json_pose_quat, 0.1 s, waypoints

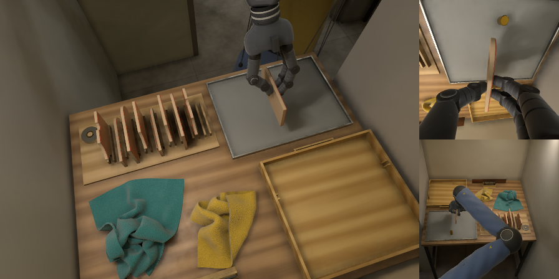R 743 173 147, 15 36 -92, -72 67 15, 3, tips 0 -14 176, 15 12 178, -15 12 178. Base. Camera 1184 265 711, -36 -25 -90, -52 85 -3
{"arm": {"position": [0.743, 0.173, 0.147], "rotation": [0.144, -0.378, 0.903, 0.141], "gripper": 0.003, "thumb": [0.000, -0.014, 0.176], "index": [0.015, 0.012, 0.178], "middle": [-0.015, 0.012, 0.178]}, "base": [0.000, 0.000, 0.000]}

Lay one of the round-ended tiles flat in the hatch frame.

{"arm": {"position": [0.696, 0.235, 0.144], "rotation": [0.122, -0.369, 0.901, 0.193], "gripper": 0.000, "thumb": [0.000, 0.003, 0.168], "index": [0.015, -0.002, 0.172], "middle": [-0.015, -0.002, 0.172]}, "base": [0.000, 0.001, -0.001]}
